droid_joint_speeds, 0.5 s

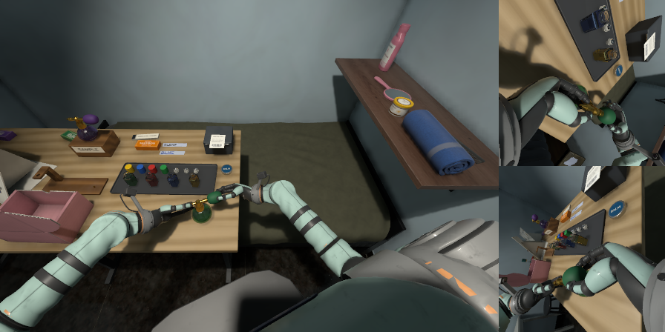R joints 3 14 -9 93 96 -58 62, 429 -86 92, 1 100 5, 82 2 -57, 28, tips 14 16 105, 17 57 105, 4 57 105. L joints 31 37 -51 93 97 -43 114, 429 9 95, -5 -100 1, -37 3 93, 12, tips 11 -27 103, 20 -52 105, 5 -52 104. Torso joints 326. Base. Head -24 48. Camera 89 -32 651, 57 -27 -77, -41 -91 2

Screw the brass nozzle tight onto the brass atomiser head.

[0.00, 0.00, 0.00, 0.01, 0.00, 0.00, 0.00, 0.84, 0.000, 0.000, 0.000, 0.000, 0.000, 0.000, 0.000, 0.000, 0.000, 0.58, -0.21, -0.34, -0.92, 1.71, -1.33, 1.10, 0.79, 0.001, 0.003, 0.002, 0.000, -0.002, 0.000, 0.000, -0.005, 0.002, 0.000, 0.000, 0.000, 0.000, 0.00, 0.00]
